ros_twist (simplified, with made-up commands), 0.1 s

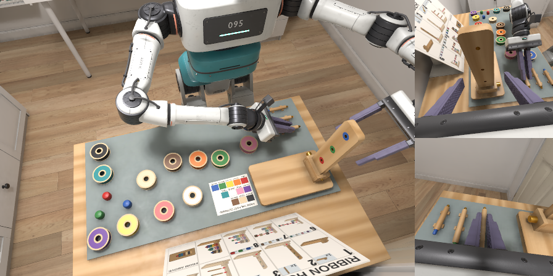R 409 147 44, 1 83 -56, 100 0 2, 13. L 578 211 194, 0 -74 -68, -100 0 0, 100. Base. Camera 779 -252 799, -47 12 -88, 25 97 -1

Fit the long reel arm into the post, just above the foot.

right_twist: {linear: {x: 0.186, y: -0.077, z: 0.113}, angular: {x: 0.01, y: -0.61, z: 0.00}}
right_gripper: {position: 0.000}
left_twist: {linear: {x: 0.003, y: -0.095, z: 0.003}, angular: {x: -0.37, y: -0.04, z: 0.00}}
left_gripper: {position: 0.078}
cmd_vel: {linear: {x: 0.000, y: 0.000}, angular: {z: 0.00}}
